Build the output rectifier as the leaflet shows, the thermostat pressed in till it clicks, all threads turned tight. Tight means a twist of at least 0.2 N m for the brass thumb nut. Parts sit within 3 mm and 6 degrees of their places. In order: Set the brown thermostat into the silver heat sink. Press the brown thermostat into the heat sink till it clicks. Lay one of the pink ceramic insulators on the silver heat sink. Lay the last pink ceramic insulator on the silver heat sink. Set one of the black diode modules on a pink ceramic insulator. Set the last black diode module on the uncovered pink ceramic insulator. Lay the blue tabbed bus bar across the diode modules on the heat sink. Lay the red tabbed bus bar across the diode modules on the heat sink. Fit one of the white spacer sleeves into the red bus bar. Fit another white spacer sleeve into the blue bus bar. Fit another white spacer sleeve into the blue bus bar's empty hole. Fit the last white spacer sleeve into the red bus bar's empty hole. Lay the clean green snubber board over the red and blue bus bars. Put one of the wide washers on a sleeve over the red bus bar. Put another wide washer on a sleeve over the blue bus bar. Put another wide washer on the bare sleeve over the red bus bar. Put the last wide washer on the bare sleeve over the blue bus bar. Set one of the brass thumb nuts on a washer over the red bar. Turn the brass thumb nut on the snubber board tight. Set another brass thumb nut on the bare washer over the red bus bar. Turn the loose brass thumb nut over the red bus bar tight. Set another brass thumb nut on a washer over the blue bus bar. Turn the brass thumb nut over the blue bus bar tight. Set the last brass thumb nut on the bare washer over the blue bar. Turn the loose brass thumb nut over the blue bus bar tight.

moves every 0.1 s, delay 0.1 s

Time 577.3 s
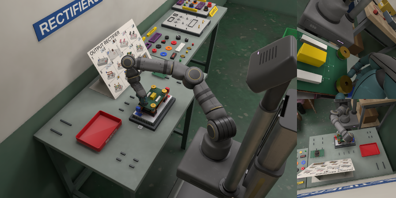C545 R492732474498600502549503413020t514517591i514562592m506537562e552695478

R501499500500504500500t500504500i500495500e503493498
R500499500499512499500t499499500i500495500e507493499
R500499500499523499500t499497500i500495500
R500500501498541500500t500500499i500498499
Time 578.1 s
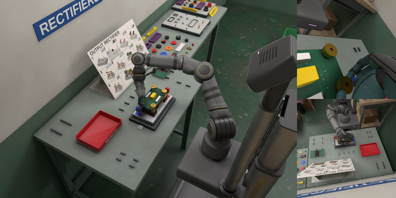C545 R492732475500600501489501401012t514521590i515555591m506537561e566687478

R500498502499574500500t501508498i502490496m500500497
R501499501500574500500
R501499501500573501500t501508497m500500497
R501499501500571501500
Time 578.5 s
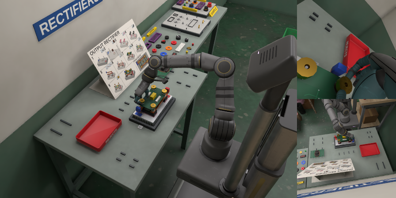C545 R492732475501600500417501445012t514522591i515555592m506537557e584672467

R502499501500568501500m500500498e494463418
R502501501500563500500m500500498e488476430
R501502501500557500500
R501502500499553500500
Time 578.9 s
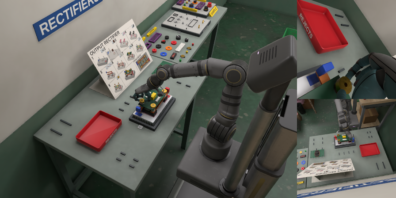C545 R492731475500600500403500522011t514522591i515555592m506537555e585658440

R501502500499552500500m500501498
R501502500500553500500e483499489
R501501500501550500500
R501500500501535500500
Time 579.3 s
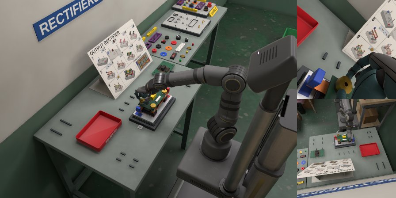C545 R492732475500600499429501570012t514522591i515555592m506538553e579656430

hold
hold
R500500500500501500500t500506497i501491496
Rt500507497i501490496
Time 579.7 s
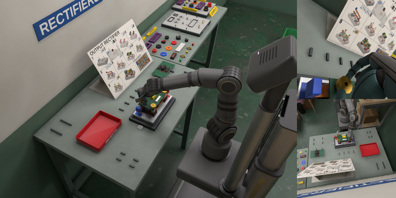C545 R493732475500600500460500592012t515522590i515555592m506538552e575657429

hold
Rt500505498i501492497
R501500501500498500500t500502499i501498499
R500500501500494500500t500499500i500501500
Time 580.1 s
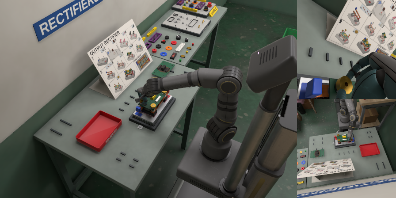C545 R493732475500600500460500592012t515522590i515555592m506538552e575657429

R500500501500482500500t500498500
R500499501500468500500t500497500i500502500e522501517
R500498502500452500500t499497500i500502500
R499496501500440501500t499495500i500506500m500499502
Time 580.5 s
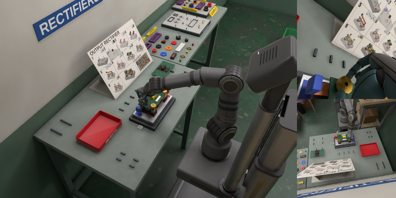C545 R493732475500600500450500586014t515521591i515557592m506538552e579657431

R499497502500434501500t499497500i499506499m500499506
R498499501500431501500i499504499m500498506
R499503501501431499500i499501500m500499506
R498504501501430499500i500499500m500500505
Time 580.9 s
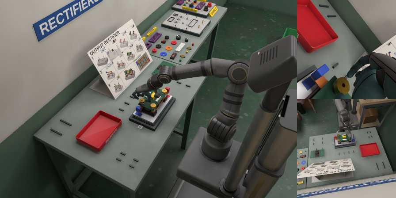C545 R492730475499600500403499525021t514517591i514563591m506537557e592663452

R499503500500430500500
R499502500500430500500
R499502499500431500500
R499501499500431500500
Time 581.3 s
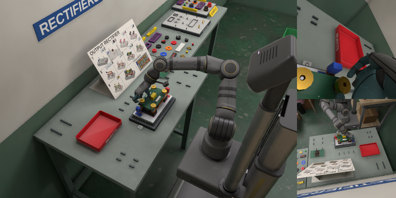C545 R492731475500600500416500446021t514517591i514562592m506536562e589687479

R500501499500431500500e436530510
R501501499500431500500
R501502499501431500500
R501501499502436500500e444496480
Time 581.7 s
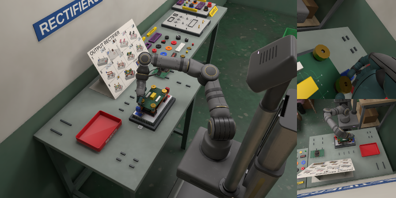C545 R492732475499600500482500402021t514516591i514562592m506537562e569698485

R500499499502456500500
R501497500502478500500
R501498500501493500500
hold
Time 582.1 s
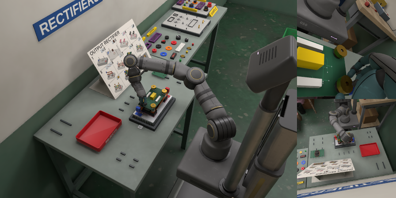C545 R492732474499600501539501408021t514516591i514562592m506537562e554698480

hold
Rt500503500i500497500e500495498
Rt500505500i500495500
R500499500500502500500e501492497
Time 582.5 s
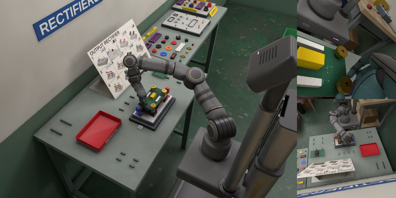C545 R492732474499600501541501409020t514517591i514562592m506537562e554697479

R500499500500504500500i501495500e502492498
R500499500500512500500i501495500
R500499500500523500500t500497500i501495500
R500499501499541500500t500499499i500499499
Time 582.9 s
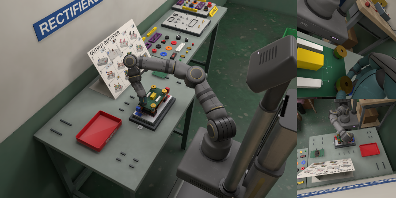C545 R492732474499600501536501407013t514521591i515556592m506537562e555695479

R499499502499557500500t501504498i500497498m500500499
R499499502499568500500t501508497i501493496m500500497e561476501
R499499502499573500500t501509498i501491496
R500499502499574500500t501508498i502490496m500500497
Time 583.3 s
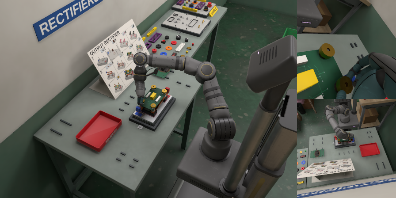C545 R492732475501600501479501402013t514521590i514556591m506537561e569689480

R501499501499574501500m500500497
R501499501500573501500
R501498501500573501500m500500497
R501499501500570500500e501447415
